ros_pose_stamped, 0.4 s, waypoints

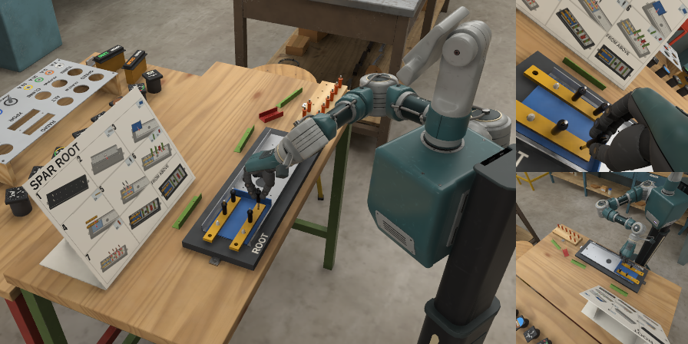R 398 181 88, 3 3 -100, 86 51 4, 4, tips 14 36 125, 23 55 126, 6 56 126, -10 41 61, -21 40 55. Base. Camera -437 768 1013, 63 -44 -64, -58 -82 0
pose: {position: {x: 0.3980, y: 0.1814, z: 0.0879}, orientation: {x: 0.493, y: 0.870, z: 0.019, w: 0.007}}
gripper: {position: 0.0041}
thumb: {thumb_x: 0.0142, thumb_y: 0.0364, thumb_z: 0.1250}
index: {index_x: 0.0235, index_y: 0.0548, index_z: 0.1258}
middle: {middle_x: 0.0060, middle_y: 0.0563, middle_z: 0.1261}
ring: {ring_x: -0.0097, ring_y: 0.0413, ring_z: 0.0606}
little: {little_x: -0.0210, little_y: 0.0405, little_z: 0.0548}
base: {forward: 0.0000, left: 0.0000, turn_left: 0.000}

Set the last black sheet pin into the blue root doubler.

pose: {position: {x: 0.3980, y: 0.1814, z: 0.0839}, orientation: {x: 0.493, y: 0.870, z: 0.019, w: 0.007}}
gripper: {position: 0.0000}
thumb: {thumb_x: 0.0141, thumb_y: 0.0428, thumb_z: 0.1232}
index: {index_x: 0.0227, index_y: 0.0517, index_z: 0.1248}
middle: {middle_x: 0.0059, middle_y: 0.0524, middle_z: 0.1246}
ring: {ring_x: -0.0098, ring_y: 0.0415, ring_z: 0.0605}
little: {little_x: -0.0206, little_y: 0.0405, little_z: 0.0547}
base: {forward: 0.0000, left: 0.0001, turn_left: 0.000}
